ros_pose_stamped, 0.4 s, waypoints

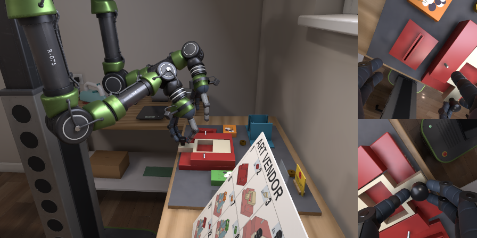R 378 10 79, 0 0 -100, -88 47 0, 24, tips 0 -20 144, 12 22 146, -12 20 147. L 432 155 124, 0 0 -100, 41 -91 0, 105, tips 0 62 145, 12 -60 147, -12 -61 146. Base. Camera 479 -817 506, -13 91 -39, 99 12 -5
right_pose: {position: {x: 0.3777, y: 0.0096, z: 0.0792}, orientation: {x: 0.515, y: -0.857, z: 0.000, w: 0.003}}
right_gripper: {position: 0.0238}
right_thumb: {thumb_x: 0.0000, thumb_y: -0.0197, thumb_z: 0.1441}
right_index: {index_x: 0.0115, index_y: 0.0220, index_z: 0.1463}
right_middle: {middle_x: -0.0115, middle_y: 0.0204, middle_z: 0.1466}
left_pose: {position: {x: 0.4325, y: 0.1547, z: 0.1245}, orientation: {x: 0.977, y: 0.212, z: 0.000, w: 0.001}}
left_gripper: {position: 0.1052}
left_thumb: {thumb_x: 0.0000, thumb_y: 0.0617, thumb_z: 0.1454}
left_index: {index_x: 0.0115, index_y: -0.0604, index_z: 0.1467}
left_middle: {middle_x: -0.0115, middle_y: -0.0607, middle_z: 0.1464}
base: {forward: 0.0000, left: 0.0000, turn_left: 0.000}

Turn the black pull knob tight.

right_pose: {position: {x: 0.3755, y: 0.0097, z: 0.0797}, orientation: {x: 0.837, y: -0.547, z: 0.000, w: -0.001}}
right_gripper: {position: 0.0212}
right_thumb: {thumb_x: 0.0000, thumb_y: -0.0193, thumb_z: 0.1451}
right_index: {index_x: 0.0115, index_y: 0.0203, index_z: 0.1461}
right_middle: {middle_x: -0.0115, middle_y: 0.0180, middle_z: 0.1461}
left_pose: {position: {x: 0.4313, y: 0.1541, z: 0.1251}, orientation: {x: 0.977, y: 0.212, z: 0.000, w: 0.001}}
left_gripper: {position: 0.1055}
left_thumb: {thumb_x: 0.0000, thumb_y: 0.0620, thumb_z: 0.1454}
left_index: {index_x: 0.0115, index_y: -0.0607, index_z: 0.1465}
left_middle: {middle_x: -0.0115, middle_y: -0.0605, middle_z: 0.1468}
base: {forward: -0.0001, left: -0.0008, turn_left: 0.000}
